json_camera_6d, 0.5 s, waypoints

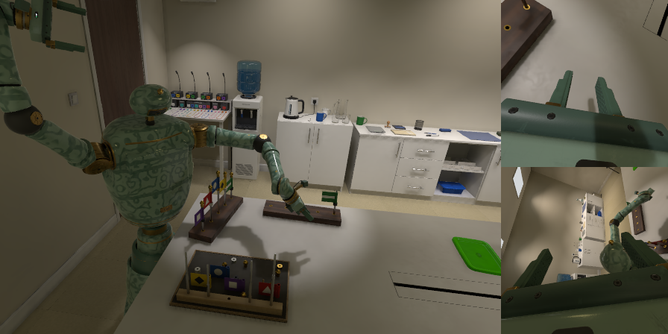R -503 -406 903, 85 3 52, 6 99 -16, 110. L 262 217 1367, 65 65 39, 14 40 -90, 37. Base. Camera 901, 3 -92 -40
{"right": {"position": [-0.503, -0.406, 0.903], "rotation": [0.517, -0.168, -0.839, 0.059, 0.985, -0.161], "gripper": 0.110}, "left": {"position": [0.262, 0.217, 1.367], "rotation": [0.749, -0.641, -0.169, 0.142, 0.404, -0.904], "gripper": 0.037}, "base": [0.000, 0.000, 0.000]}

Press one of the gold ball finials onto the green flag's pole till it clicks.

{"right": {"position": [-0.504, -0.406, 0.903], "rotation": [0.517, -0.168, -0.839, 0.059, 0.985, -0.161], "gripper": 0.110}, "left": {"position": [0.099, 0.299, 1.286], "rotation": [0.710, -0.700, -0.080, 0.290, 0.393, -0.873], "gripper": 0.037}, "base": [0.000, 0.000, 0.000]}
